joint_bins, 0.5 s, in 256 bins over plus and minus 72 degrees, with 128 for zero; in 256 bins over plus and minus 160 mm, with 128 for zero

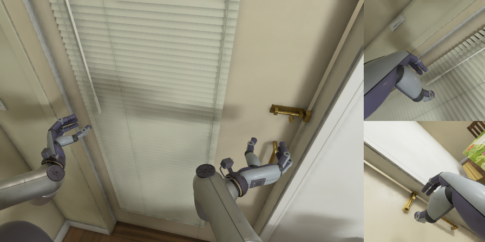R joints -33 14 104 67 -70 17, 570 -201 1244, 99 13 -1, 13 -99 0, 60, tips 16 13 137, 26 90 138, 5 90 138, -15 90 134. L joints -3 -14 136 38 -48 40, 440 403 1191, 98 -18 0, -18 -98 0, 60, tips 16 -13 137, 26 -89 138, 6 -90 138, -15 -90 134. Camera 39 -173 1776, 66 31 -68, 43 -90 1

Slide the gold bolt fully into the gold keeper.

done
